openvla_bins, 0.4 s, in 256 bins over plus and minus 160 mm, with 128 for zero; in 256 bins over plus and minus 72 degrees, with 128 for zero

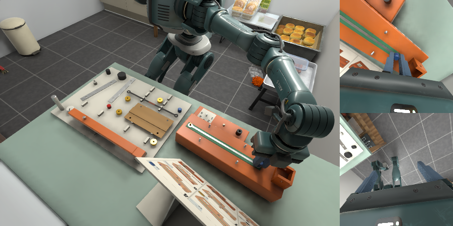R -379 -542 787, -2 62 79, -64 -62 47, 110. L 260 142 506, -3 61 79, 98 17 -10, 15. Base. Camera 561, 2 -62 -79

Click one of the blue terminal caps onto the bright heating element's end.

128 128 128 128 128 128 255 128 132 133 128 128 128 1 128 128 128
